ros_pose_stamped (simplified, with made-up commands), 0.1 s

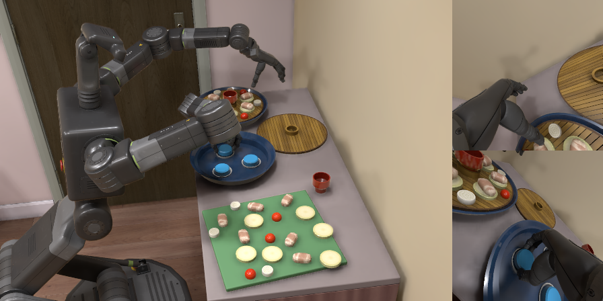R 452 23 28, -1 0 -100, 100 4 -1, 44, tips 15 18 125, 24 76 126, 7 77 125, -10 43 56, -22 42 51. L 705 254 117, 0 0 -100, -100 0 0, 96, tips 15 12 123, 21 -106 124, 4 -106 125, -13 -107 122, -28 -104 102. Base. Camera 54 -1394 1063, 22 78 -58, 95 -31 -5
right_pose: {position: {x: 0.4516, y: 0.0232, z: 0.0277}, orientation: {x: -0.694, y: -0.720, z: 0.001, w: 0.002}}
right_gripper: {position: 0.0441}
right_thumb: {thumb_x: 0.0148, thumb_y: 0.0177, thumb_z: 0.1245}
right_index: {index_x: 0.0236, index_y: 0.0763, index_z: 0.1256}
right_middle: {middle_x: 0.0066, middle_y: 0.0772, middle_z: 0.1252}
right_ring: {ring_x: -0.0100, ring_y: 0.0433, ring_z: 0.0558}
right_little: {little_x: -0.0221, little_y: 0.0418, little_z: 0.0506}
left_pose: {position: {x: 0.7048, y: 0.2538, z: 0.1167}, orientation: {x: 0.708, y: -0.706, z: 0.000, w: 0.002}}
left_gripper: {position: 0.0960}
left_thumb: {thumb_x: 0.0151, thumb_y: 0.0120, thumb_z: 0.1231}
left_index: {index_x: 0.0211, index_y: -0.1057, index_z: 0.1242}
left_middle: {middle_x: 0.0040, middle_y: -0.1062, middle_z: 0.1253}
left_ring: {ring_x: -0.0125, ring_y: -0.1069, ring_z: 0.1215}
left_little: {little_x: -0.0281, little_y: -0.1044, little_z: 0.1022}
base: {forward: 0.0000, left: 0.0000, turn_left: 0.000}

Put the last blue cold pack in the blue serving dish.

right_pose: {position: {x: 0.4520, y: 0.0211, z: 0.0276}, orientation: {x: -0.694, y: -0.720, z: 0.001, w: 0.002}}
right_gripper: {position: 0.0295}
right_thumb: {thumb_x: 0.0159, thumb_y: 0.0294, thumb_z: 0.1224}
right_index: {index_x: 0.0234, index_y: 0.0707, index_z: 0.1243}
right_middle: {middle_x: 0.0065, middle_y: 0.0713, middle_z: 0.1240}
right_ring: {ring_x: -0.0101, ring_y: 0.0435, ring_z: 0.0557}
right_little: {little_x: -0.0218, little_y: 0.0418, little_z: 0.0505}
left_pose: {position: {x: 0.7048, y: 0.2535, z: 0.1168}, orientation: {x: 0.708, y: -0.706, z: 0.000, w: 0.002}}
